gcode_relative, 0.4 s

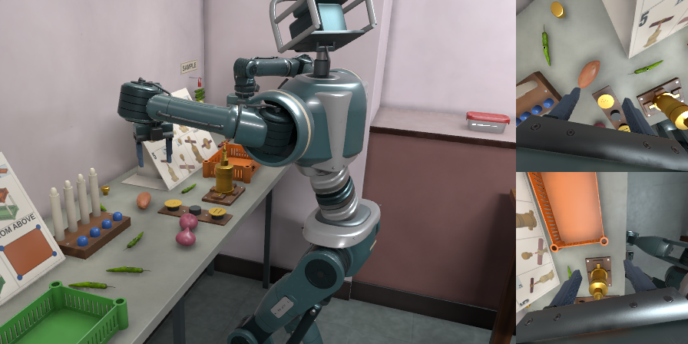R 349 -150 197, 1 1 -100, -95 -32 -1, 76. L 493 135 145, 0 -1 -100, -55 -84 1, 76. Base. Camera -433 1170 642, 45 -82 -36, -87 -49 3

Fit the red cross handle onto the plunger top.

T1 G91 G1 X-1.5 Y-8.9 Z-0.6 A-0.1 B0.2 C0.0 S76.1
